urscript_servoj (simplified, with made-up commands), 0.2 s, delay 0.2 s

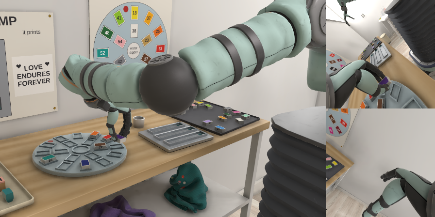R joints 77 82 -54 116 -134 90 -151, 506 -268 1110, 0 0 -100, 100 0 0, 81, tips 13 -10 103, 18 89 104, 3 90 105. L joints 0 70 1 88 137 -92 -57, 358 459 865, 2 -5 -100, -27 96 -5, 14, tips 13 -26 104, 18 -52 105, 3 -52 105. Torso joints 266. Base. Camera -345 805 1199, 79 -53 -31, -55 -84 5
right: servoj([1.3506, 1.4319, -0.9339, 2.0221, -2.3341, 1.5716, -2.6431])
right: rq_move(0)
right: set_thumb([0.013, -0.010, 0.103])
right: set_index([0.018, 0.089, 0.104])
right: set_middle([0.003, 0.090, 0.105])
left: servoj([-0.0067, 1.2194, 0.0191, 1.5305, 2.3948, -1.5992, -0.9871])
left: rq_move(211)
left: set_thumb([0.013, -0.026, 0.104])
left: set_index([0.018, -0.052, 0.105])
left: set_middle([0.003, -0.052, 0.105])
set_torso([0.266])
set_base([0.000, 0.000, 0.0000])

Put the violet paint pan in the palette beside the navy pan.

right: servoj([1.3516, 1.4311, -0.9349, 2.0214, -2.3352, 1.5728, -2.6437])
left: servoj([-0.0518, 1.2327, 0.0628, 1.3871, 2.4725, -1.6942, -1.1010])
left: rq_move(254)
left: set_thumb([0.014, -0.042, 0.099])
left: set_index([0.017, -0.041, 0.102])
left: set_middle([0.003, -0.047, 0.103])
